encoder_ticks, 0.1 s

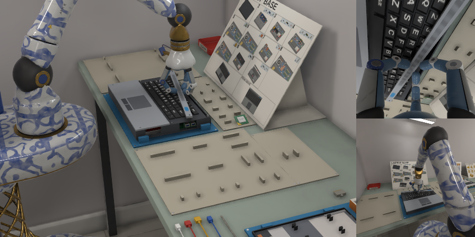R joints -24 28 -32 105 17 53 -6, 504 -15 37, -1 -1 -100, 98 -18 -1, 21, tips 0 -21 132, 15 10 132, -15 9 132. Torso joints 448. Base. Camera -65 -1623 832, 29 84 -46, 94 -34 -3
1778,2363,1681,3240,2247,2652,1979,21,0,-21,132,15,10,132,-15,9,132,448,0,0,2048

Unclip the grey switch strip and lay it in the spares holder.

1773,2339,1649,3244,2241,2675,1953,7,0,-18,131,14,8,131,-14,8,131,448,0,0,2048
